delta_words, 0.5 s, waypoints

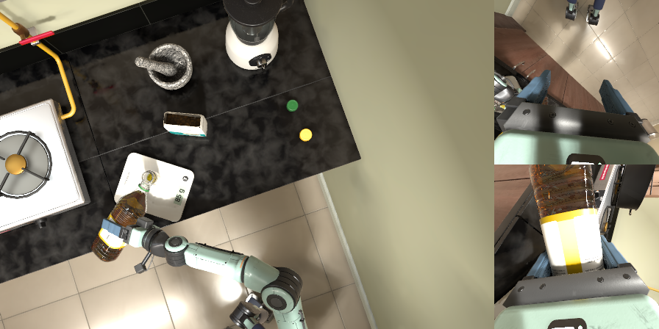R -383 1368 -72, -85 42 32, -46 -89 -5, 77. L -243 1166 -431, 0 100 0, -57 0 -82, 94. Camera 1456, 0 100 7, 100 0 0

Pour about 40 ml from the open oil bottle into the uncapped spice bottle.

R left 5 up 8 tipnear 3 ccw 2 tipleft 1 close 5 L near 1
